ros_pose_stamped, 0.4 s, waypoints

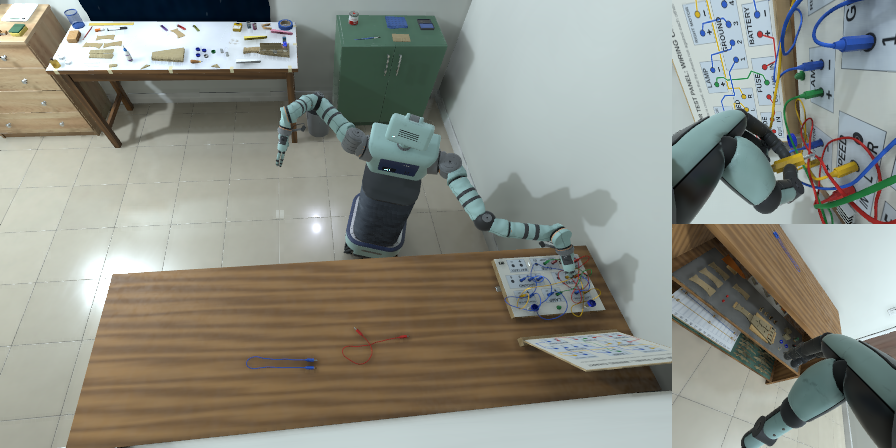R 244 -551 192, -1 -15 -99, 100 -1 -1, 81, tips 13 -10 103, 18 89 104, 3 90 105. L 488 818 114, -6 73 -68, -100 -9 0, 2, tips 14 -27 91, 16 -45 92, 6 -38 52. Base. Camera 1244 -137 1389, -50 -6 -86, -21 98 5
right_pose: {position: {x: 0.2440, y: -0.5506, z: 0.1918}, orientation: {x: 0.708, y: 0.702, z: -0.058, w: 0.048}}
right_gripper: {position: 0.0806}
right_thumb: {thumb_x: 0.0126, thumb_y: -0.0104, thumb_z: 0.1033}
right_index: {index_x: 0.0178, index_y: 0.0890, index_z: 0.1043}
right_middle: {middle_x: 0.0034, middle_y: 0.0896, middle_z: 0.1053}
left_pose: {position: {x: 0.4878, y: 0.8179, z: 0.1138}, orientation: {x: -0.677, y: 0.618, z: 0.295, w: 0.271}}
left_gripper: {position: 0.0024}
left_thumb: {thumb_x: 0.0143, thumb_y: -0.0265, thumb_z: 0.0909}
left_index: {index_x: 0.0157, index_y: -0.0446, index_z: 0.0924}
left_middle: {middle_x: 0.0057, middle_y: -0.0384, middle_z: 0.0516}
base: {forward: 0.0000, left: 0.0000, turn_left: 0.000}

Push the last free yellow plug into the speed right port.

right_pose: {position: {x: 0.2441, y: -0.5504, z: 0.1919}, orientation: {x: 0.708, y: 0.702, z: -0.058, w: 0.048}}
left_pose: {position: {x: 0.4885, y: 0.8172, z: 0.1137}, orientation: {x: -0.677, y: 0.618, z: 0.295, w: 0.271}}
left_gripper: {position: 0.0000}
left_thumb: {thumb_x: 0.0160, thumb_y: -0.0388, thumb_z: 0.0847}
left_index: {index_x: 0.0187, index_y: -0.0316, index_z: 0.0843}
left_middle: {middle_x: 0.0057, middle_y: -0.0384, middle_z: 0.0526}
